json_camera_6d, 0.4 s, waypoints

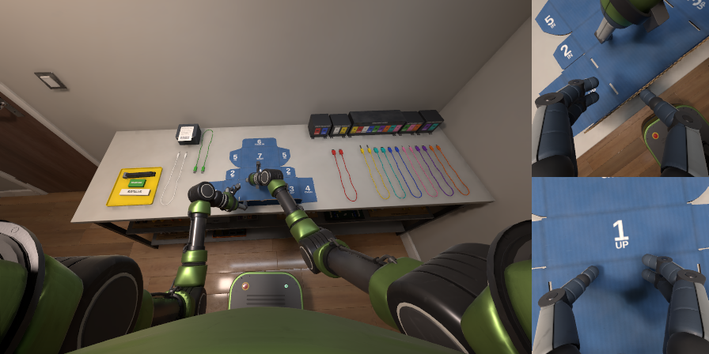R -34 15 1022, 5 4 100, 100 -5 -5, 60, tips 0 -39 146, 12 38 146, -12 38 146. L -126 98 891, 23 -2 97, 76 62 -17, 57, tips 0 36 145, 12 -38 147, -12 -38 147. Base. Head 0 58. Camera 1696, 0 -53 -85
{"right": {"position": [-0.034, 0.015, 1.022], "rotation": [-0.044, -0.998, 0.047, 0.998, -0.046, -0.050], "gripper": 0.060, "thumb": [0.000, -0.039, 0.146], "index": [0.012, 0.038, 0.146], "middle": [-0.012, 0.038, 0.146]}, "left": {"position": [-0.126, 0.098, 0.891], "rotation": [0.603, -0.781, -0.160, 0.763, 0.624, -0.168], "gripper": 0.057, "thumb": [0.000, 0.036, 0.145], "index": [0.012, -0.038, 0.147], "middle": [-0.012, -0.038, 0.147]}, "base": [0.000, 0.000, 0.000], "head": [0.000, 1.012]}

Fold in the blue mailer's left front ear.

{"right": {"position": [0.007, 0.026, 1.009], "rotation": [-0.046, -0.996, 0.070, 0.998, -0.049, -0.044], "gripper": 0.063, "thumb": [0.000, -0.042, 0.146], "index": [0.012, 0.038, 0.147], "middle": [-0.012, 0.036, 0.148]}, "left": {"position": [-0.144, 0.123, 0.860], "rotation": [0.368, -0.930, -0.026, 0.901, 0.363, -0.235], "gripper": 0.059, "thumb": [0.000, 0.038, 0.145], "index": [0.012, -0.038, 0.147], "middle": [-0.012, -0.038, 0.147]}, "base": [0.000, 0.000, 0.000], "head": [0.003, 1.011]}
